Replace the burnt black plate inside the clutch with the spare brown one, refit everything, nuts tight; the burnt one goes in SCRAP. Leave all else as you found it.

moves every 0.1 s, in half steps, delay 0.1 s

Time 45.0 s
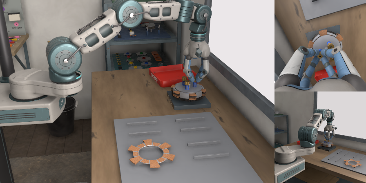C524 R558619549499600500429499571013t500483656i516500657m500516657r484500657e491548524

R502498500500388498500e500508498
R502498500500430500500
R502498500500474500500
hold
hold
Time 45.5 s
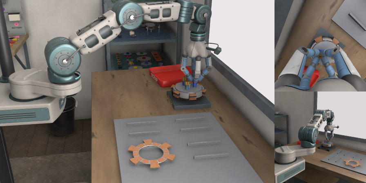C524 R558619548500600500400500502013t500483656i516500657m500516657r483500657e491550523

R502498500500504498500t500507496i488501494m500486492r513501493
R500496500500516498500t500503499i496500498m500495498r504500498
R500496500500556500500t500499500i501500500m500501500r499500500
R502494500502598500500t500497500i503500500m500503500r497500500
R500494500500618500500t500496500i504500500m500504500r496500500
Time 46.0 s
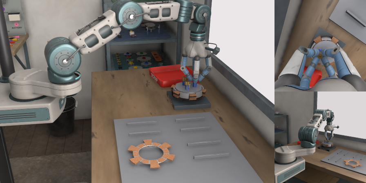C524 R558619548500600500402500520015t500483657i517500657m500517658r482500657e490549523

R498494500500620500500t500497500m500502499e498494502
R500498502500620500500t500499500
R500500498500622500500t500499500i502500500m500503500
R500500500500622500500i502500500r499500500
R500500502500622500500t500498501m500502500r499500500
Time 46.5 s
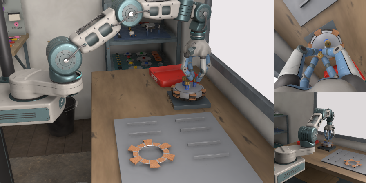C524 R558618548500600500473500596023t500479657i521500657m500521657r478500657e490546524

R500500500500620500500
R500500500500620500500e498496502
R498500500502622500500
R500498498502622500500
R500498498500620500500
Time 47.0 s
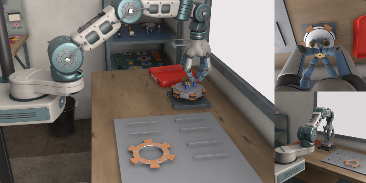C524 R558618549500600500575500566026t500477657i522500657m500523657r477500657e490544525

R500500502500620502500
R500500500502622500500
R500500498500622500500
R500498500500622500500e499498504
R500500502500620500500
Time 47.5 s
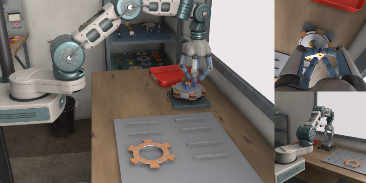C524 R558617548500600500592500462026t500477658i522500657m500523657r477500657e490542527

R500500500500620500500
R500500500500622500500
R500502500500622500500
R500504498500620500500
R500504500500620498500
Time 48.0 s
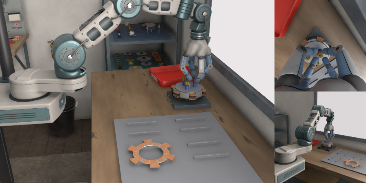C524 R558618548500600500506500400026t500477658i522500657m500523657r477500657e490541529

R500504500500614498500e499496504
R500502500500572500500
R500500498500526500500
R500500500500504500500
hold
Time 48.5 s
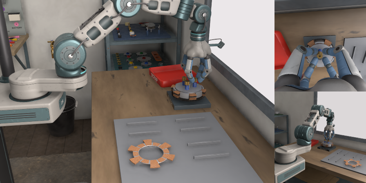C524 R558619548500600500435500424026t500477658i522500657m500523657r477500657e489540530

hold
R500500500500496500500t500505500i496500500m500495500r504500500
R500500500500492500500
R500500500500492500500t500505500m500495500r504500500
R500500500500492500500t500505500i496500500m500495500r505500500
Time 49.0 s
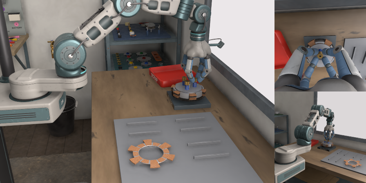C524 R558619548500600500437500422020t500481658i520500657m500520658r480500657e489540530

R500500500500490500500t500501500i496500500m500495500r505500500
R500500500500480500500m500499500r499500500
R500500500500444500500t500504498i497500499m500495498r504500498
R500502500500404500500t500509496i491500495m500489494r511500494
R500500500500384500500t500513494i486500492m500483491r518500491
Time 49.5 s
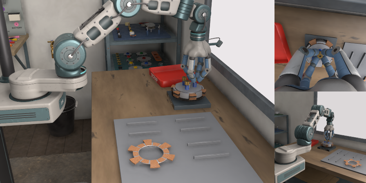C524 R558619548500600500456500410016t500482658i517500658m500517658r482500658e489540530

R500500500500380500500t500513493i484500490m500481489r519500490
R500500500500380500500i484500491
R500498498500380500500r517500491
R500498498500380500500t500512494e501510487
R500498498500382500500
